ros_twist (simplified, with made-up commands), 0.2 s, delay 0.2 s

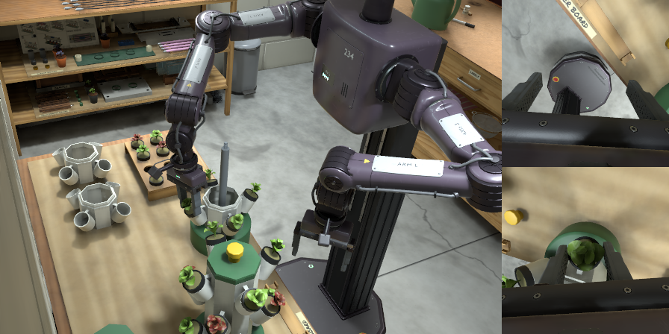R 533 -4 157, -6 18 -98, 31 -93 -19, 45. L 324 305 188, 0 0 -100, 69 -72 0, 110. Base. Camera 926 983 1138, -39 -68 -62, -89 44 8

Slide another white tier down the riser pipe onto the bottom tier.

right_twist: {linear: {x: 0.010, y: -0.005, z: 0.038}, angular: {x: 0.00, y: 0.00, z: 0.00}}
right_gripper: {position: 0.055}
left_twist: {linear: {x: 0.000, y: 0.000, z: 0.000}, angular: {x: 0.00, y: 0.00, z: 0.00}}
left_gripper: {position: 0.110}
cmd_vel: {linear: {x: 0.000, y: 0.000}, angular: {z: 0.00}}
